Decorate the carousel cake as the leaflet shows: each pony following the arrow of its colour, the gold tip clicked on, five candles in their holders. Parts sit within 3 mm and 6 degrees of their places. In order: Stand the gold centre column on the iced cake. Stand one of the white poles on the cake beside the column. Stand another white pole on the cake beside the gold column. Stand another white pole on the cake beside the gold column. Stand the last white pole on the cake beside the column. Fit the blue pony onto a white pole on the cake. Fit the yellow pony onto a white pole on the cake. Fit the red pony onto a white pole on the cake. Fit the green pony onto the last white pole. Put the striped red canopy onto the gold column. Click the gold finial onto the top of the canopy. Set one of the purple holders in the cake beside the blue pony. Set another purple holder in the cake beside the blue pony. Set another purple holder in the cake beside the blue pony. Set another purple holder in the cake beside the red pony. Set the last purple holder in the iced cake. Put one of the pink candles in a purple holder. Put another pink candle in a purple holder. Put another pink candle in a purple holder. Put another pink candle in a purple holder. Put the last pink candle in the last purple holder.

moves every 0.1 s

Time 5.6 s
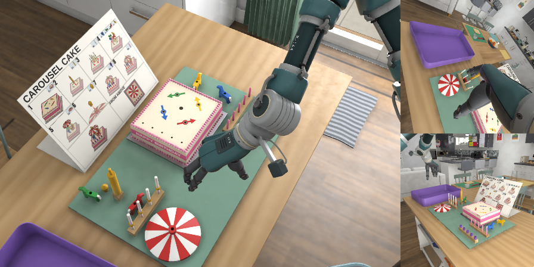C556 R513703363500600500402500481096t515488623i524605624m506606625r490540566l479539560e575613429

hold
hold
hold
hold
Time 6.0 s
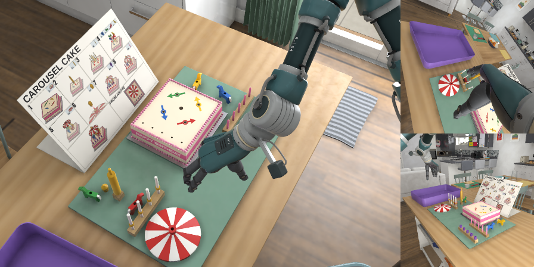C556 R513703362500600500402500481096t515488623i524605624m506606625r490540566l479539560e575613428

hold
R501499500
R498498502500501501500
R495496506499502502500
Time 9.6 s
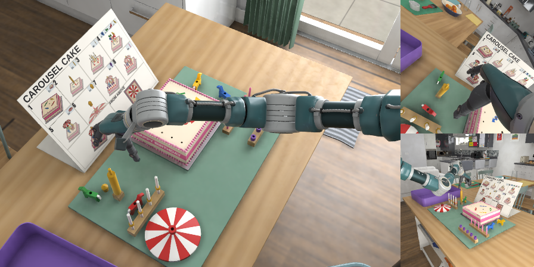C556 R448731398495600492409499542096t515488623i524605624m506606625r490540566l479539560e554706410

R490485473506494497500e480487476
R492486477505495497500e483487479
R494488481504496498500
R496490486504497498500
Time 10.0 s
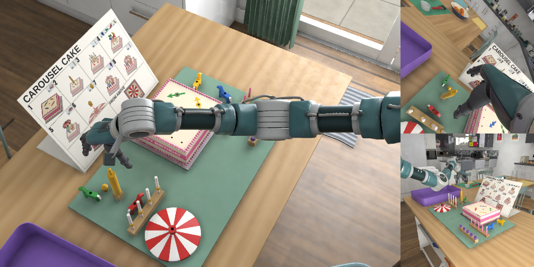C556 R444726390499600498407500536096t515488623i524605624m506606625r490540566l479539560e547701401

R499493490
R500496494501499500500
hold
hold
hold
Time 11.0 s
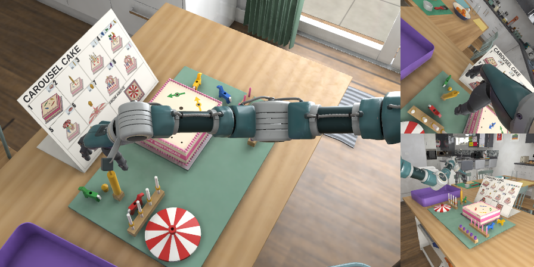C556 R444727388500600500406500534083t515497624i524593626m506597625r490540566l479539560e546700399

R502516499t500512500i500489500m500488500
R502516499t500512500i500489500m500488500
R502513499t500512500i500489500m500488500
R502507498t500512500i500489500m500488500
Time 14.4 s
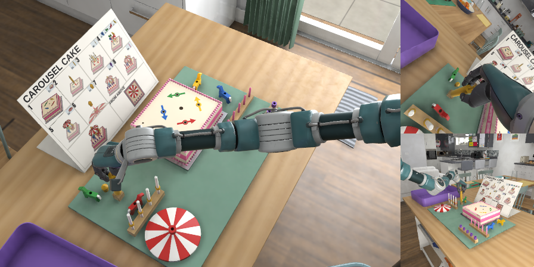C556 R444750389500600500406500535017t515529625i524560626m506561626r490540566l479539560e550708397

Rt500506498i499497498m500497498r500500499l500500499
Rt501512497i499496498m500495498r500500497l500500497
Rt502516496i499494498m500493497l501500497
Rt501515496i499494498r500500497
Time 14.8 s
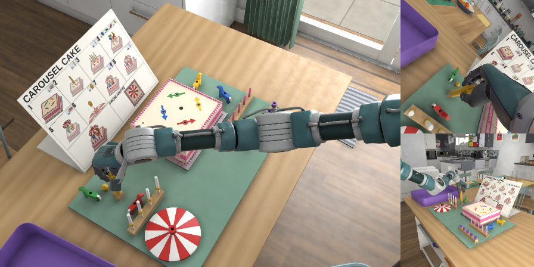C556 R444750389500600500406500535015t515530624i524559625m506561626r490540564l478539557e550708397

Ri499492498m500492497r500500497l501501498
Rl501501498
Rr500500497l500500498
Rr500500497l500500498
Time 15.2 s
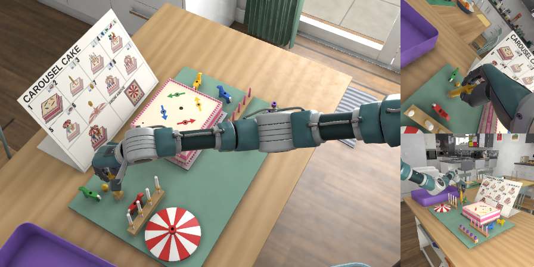C556 R444750389500600500406500535014t516530624i524559626m506561626r490540561l479540555e550708397

hold
R502492500r500501497l500501498
R501480499
R503469502
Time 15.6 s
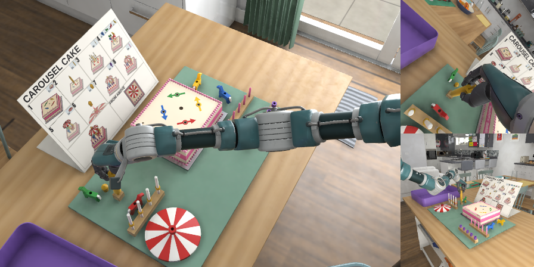C556 R444747389500600500406500534014t516530624i524559626m506561626r490541558l478541553e550707398

R507466508r500501499l500501498
R514468519
R521473530
R527478539500500499500t501514496r499501499
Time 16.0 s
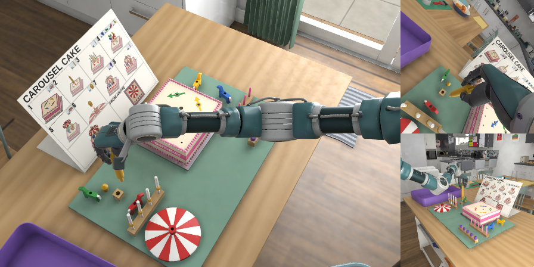C556 R449734396499600500406499534014t515530624i524559626m506561626r490542557l478542551e552706406

R529484543
R530487543
R530490543
R530491543501500499500
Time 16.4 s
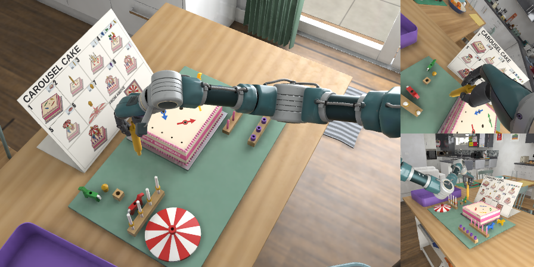C556 R460729415500600500406500534014t516530624i524559626m506561626r490542556l478542551e562707420

R531491544
R531491544e528492533
R530491544
R530492545
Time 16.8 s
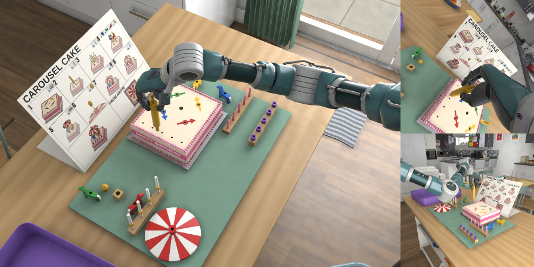C556 R472725434501600501406500534014t516530624i524559626m506561626r490542556l478542551e574705434

R530493544
R529496541
R526499536500500499500
R520505528
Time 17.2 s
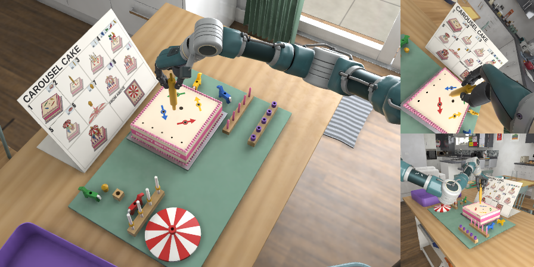C556 R484724451501600501406501534014t516530624i524559626m506561626r490542556l478542551e585701443

R513509518t502515495i498493497r500501500
R508510509
R504505503501500500500
hold
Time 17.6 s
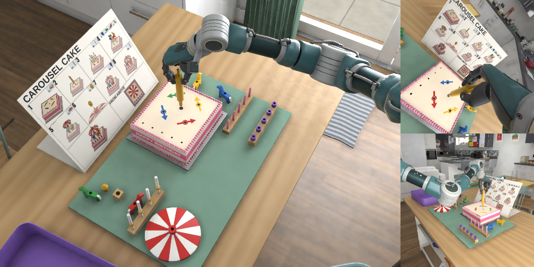C556 R487728457502600501406501534014t516531624i524559625m506561626r490543556l478542551e589702445

hold
hold
R502500500
R502503501501500501500
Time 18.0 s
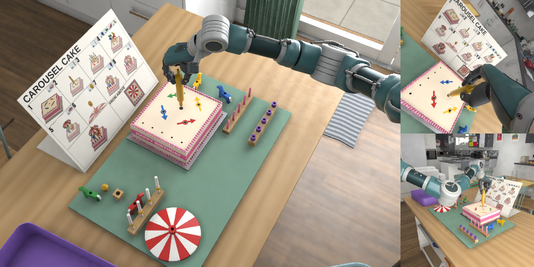C556 R487728457501600501406501534014t516531624i524559625m506561626r490543556l478542551e590702445

R502504501
R502505499
R502505499
R502506499
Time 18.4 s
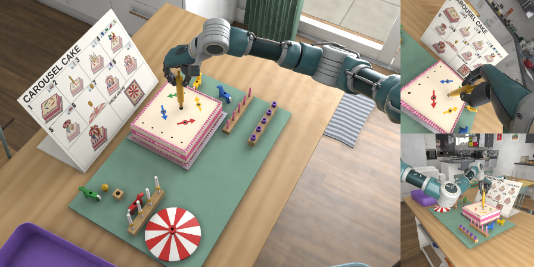C556 R487731457501600502406500534014t516531624i524559625m506561626r490543556l478542551e591703445

R501504499
R501503499
R501502498
R501502499
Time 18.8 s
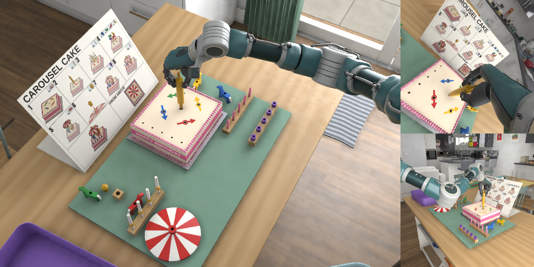C556 R487732457501600502406500534014t516531624i524559625m506561626r490543556l478542551e591703444

R501502499
R502502499
R502503499
R502504499
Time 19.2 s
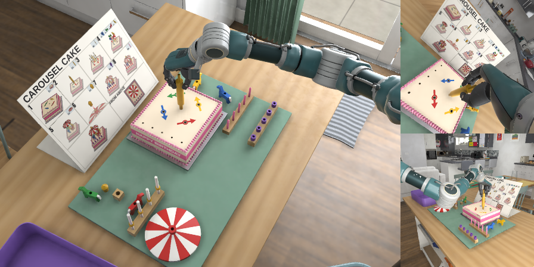C556 R487734457501600502406500534014t516531624i524559625m506561626r490543556l478542551e591704444

R501505499
R501505499
R501505499t501514496
R502505499
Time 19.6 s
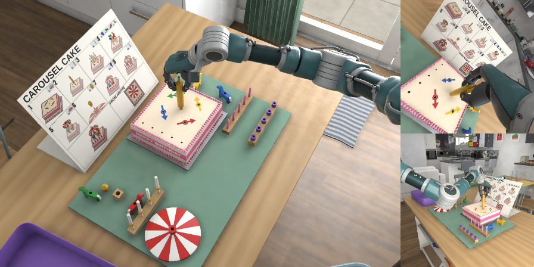C556 R487736457501600502406500534014t516531624i524559625m506561626r490543556l478542551e591705444

R502505499
R502504499
R501504499
R501504499
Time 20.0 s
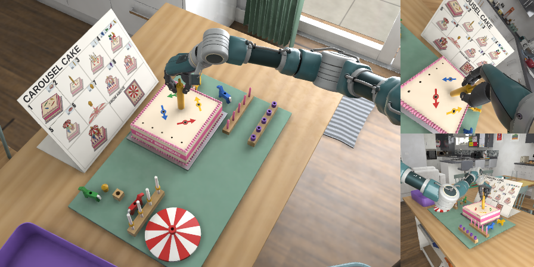C556 R487739457501600502406500535014t516531624i524559625m506560626r490543556l478542551e592706443

R501503499
R501502499
R501502499
hold
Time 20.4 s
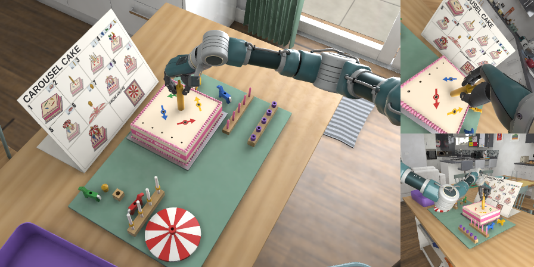C556 R487740457501600502406500534014t516531624i524559625m506560626r490543556l478542551e592706443

hold
R502500499t500511497i499495498m499494497
Rt500504499i500498499m500498499
Rt500499500i500501500m500501500
Rt500499500i500501500
Rt500498500i500502500m500502500
Rt500498500i500503500m500503500
Rt500494500i500507500m500508500r500499501l500499501
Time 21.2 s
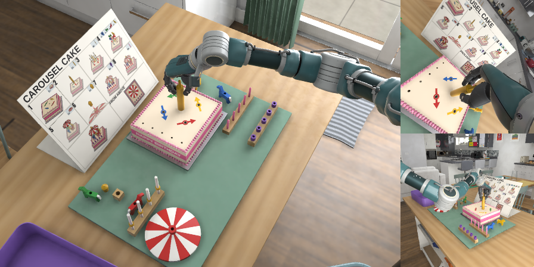C556 R487740457501600502406500535019t516528624i524562625m506563626r490543556l478542551e592706443

Ri500508500r500500503
Rt499498500r500499504l501498505
Rm500501500r500499503l501499504
R501497498r500497504l501499506
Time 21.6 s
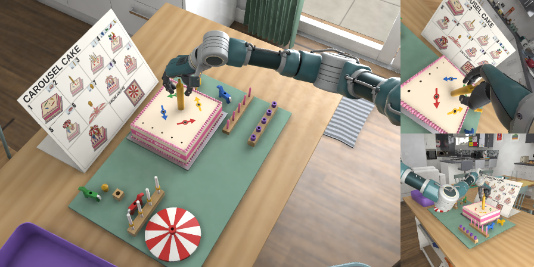C556 R487740457501600502406500535031t515524624i524569625m506570626r490542560l478540555e592706443

R500487496r500498504
R499477491500499500500l500499504
R496476477500498500500r500500502l500500502
R494484463500497500500r500500502
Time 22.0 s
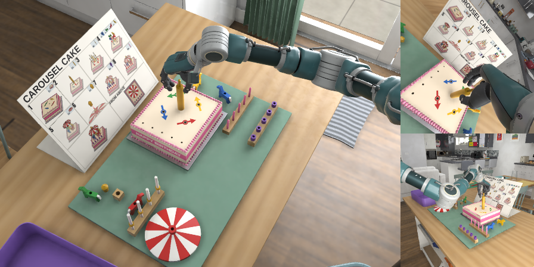C556 R486733453501600502406500533030t515524624i524569625m506570626r490540564l478539559e590705443

R491493451499497500500r500500502
R489500446499496500500
R489506444499496500500
R489508443500495500500
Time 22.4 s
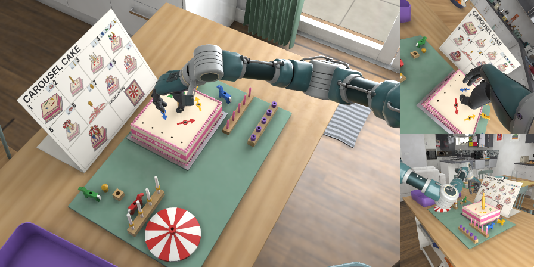C556 R482733432501600501404500528030t515524624i524569625m506570626r490540566l478539560e584709438

R490510443500495501500
R490510443499496501500
R490511444499496500500
R489512445499496500500
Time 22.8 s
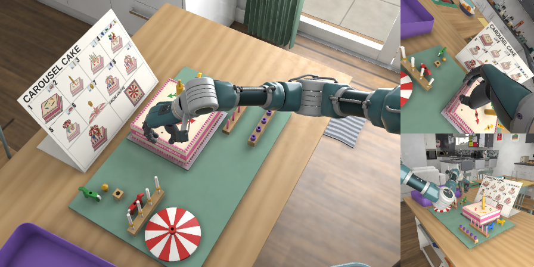C556 R477737409500600501403500522030t515524624i524569625m506570626r490540566l478539560e576715428

R491515451500496500500
R493516458500497500500
R496517471499498500500
R498516483499498501500
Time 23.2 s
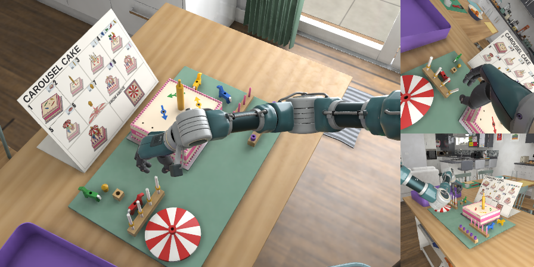C556 R474744391501600500402501518030t515524624i524569625m506570626r490540566l478539560e572719418

R500510493500499501500
hold
hold
hold
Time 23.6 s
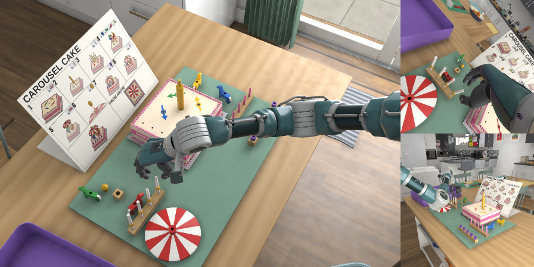C556 R473746390500600500401500517030t515524624i524569625m506570626r490540566l478539560e572720417

R501512499t500501500i499500500m500499499
R502525499t500506499i499498500m500496499r500500499l501500499
R502534499t500502500i500498500m500497500r500501500l501500500
R502533499t500502500i500499500m500499500
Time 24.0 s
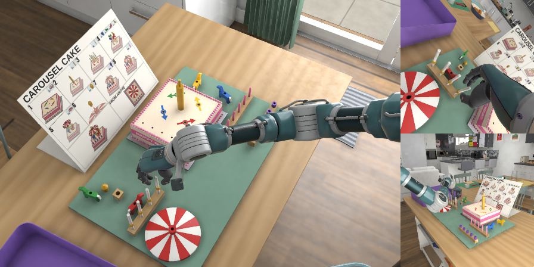C556 R473757390500600500402500517025t515528624i524568625m506567625r490540566l479539559e574723416

R502530499t501505499i500497499m500498499r500500499l500500499
R502523499t501500500i500499500m500499500r500500501l500499500
R501512499t500504499i500498499m500497499r500500499l500500499
Rt499497501i500500501m500501501r500500501l500500501
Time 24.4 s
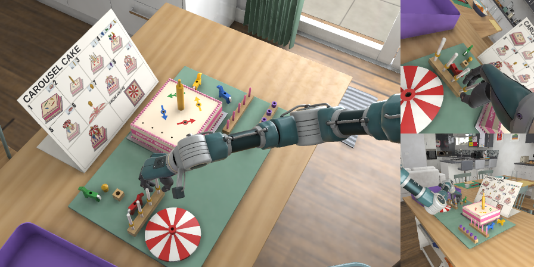C556 R473765390500600500402500517020t515530624i524566625m506565624r490540565l479539559e576725414

hold
Rt500497501
Rt500502500i500498500m500498500
Rt500505500i500494500m500495500
Rt500505500m500495500
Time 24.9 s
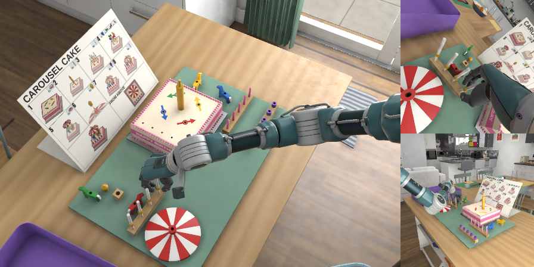C556 R473765390500600500402500517017t515531624i524563626m506563625r490540566l479539560e576725414

Rt500504500i500494500m500495500
Rt500504500i500494500m500495500
Rt500504500i500494500m500495500
Rt500504500i500494500m500495500
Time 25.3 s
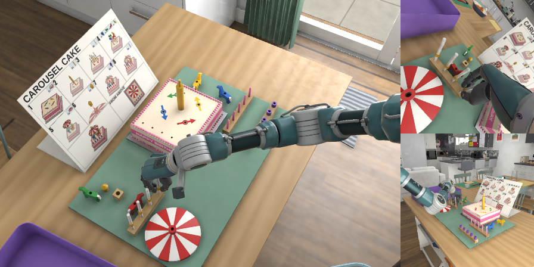C556 R473765390500600500402500517008t515534625i524556626m506559626r490540566l479539560e576725414

Rt500501499i500495499m500499499
Rt500505498i499497498m500497498r500500499l500500499
Rt501510497i499497498m500495497r500500497l500500497
Rt501509497i499499499l501500497
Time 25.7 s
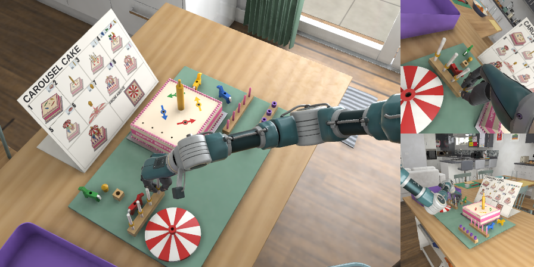C556 R473765390500600500402500517006t515535624i524554625m507558625r490540564l478539558e576725414

Rr500500497
Ri499498499r500500497l501501498
Rt500507498l501500498
Rr500500497l500500498
R501497500i500497499r500500497l500500498
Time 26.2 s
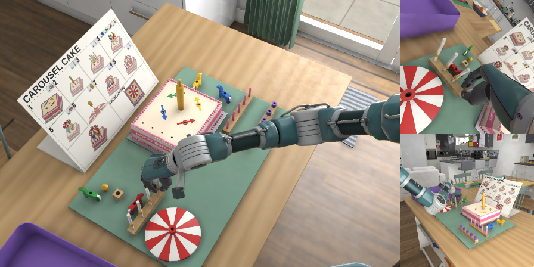C556 R473765390500600500402500517006t516535624i523554625m507558625r490540561l479540555e576725414

R501485499
R501471499m499495498r500501498l500501498
R501459500
R501454503e490485510
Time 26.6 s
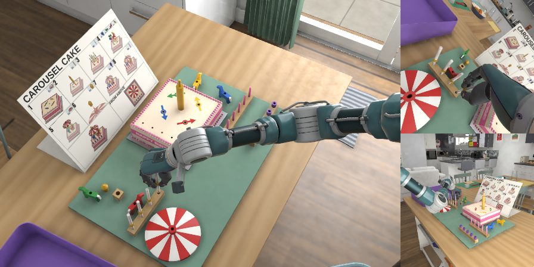C556 R473755390500600500402500517005t516535624i524554625m506558625r490541558l479541553e574723416

R502458513t500508498r500501499l500501499
R504467524
R506475538
R507477547t499507498i499498500r499501499
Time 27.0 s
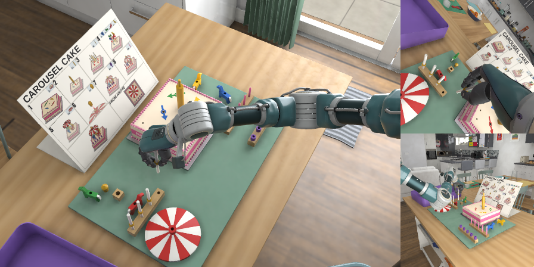C556 R474741399500600500401500517005t516536624i524554625m506558625r490542557l478541552e574717423

R508478552
R508477552
R509478552
R508478552
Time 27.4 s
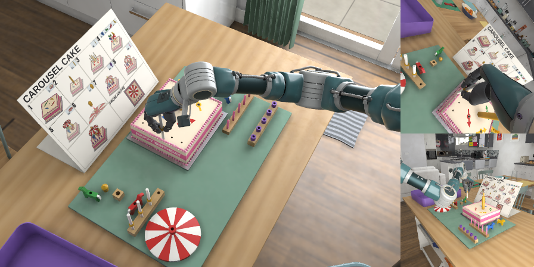C556 R477732421500600500401500517005t515536624i523554626m506558625r490542557l478542552e579710434

R508478552
R508478552
R509478552
R509477552501501501500
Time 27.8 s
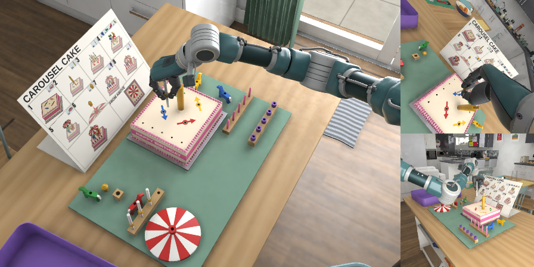C556 R480724443500600500401500517005t515536624i523554626m506558625r490542557l478542552e583702441

R508478551t500508498i500497499r500501499
R508479549t500509497m500494497l500500499
R507484542t500510497i499496498m500493497
R506491533
